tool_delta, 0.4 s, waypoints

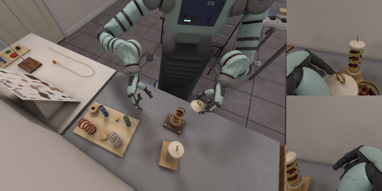R -5 442 237, 59 70 -41, -57 0 -82, 38, tips 12 5 105, 13 74 105, 5 37 62. L 211 472 234, -68 72 -9, -14 -1 99, 33, tips 13 -7 104, 12 -68 105, 5 -38 53. Camera 681, -3 85 52, 100 3 0

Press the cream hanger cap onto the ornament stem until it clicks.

R500500500500500500499t500500500i500499500m500500500 L508500507500500500485t501476496i503523495m500500500
